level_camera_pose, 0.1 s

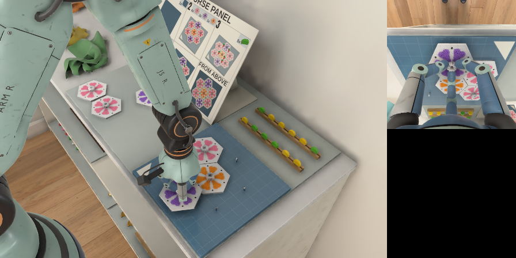R -34 712 471, 0 100 1, -14 -1 99, 15, tips 0 -15 146, 14 8 146, -14 8 146. Base. Camera 776, 0 73 68, 100 1 0
R492678368500600501486499599015t500500500i500500500m500500500 B500500500

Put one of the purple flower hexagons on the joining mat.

R492678368501600501486500599000t500510495i488493494m513491492
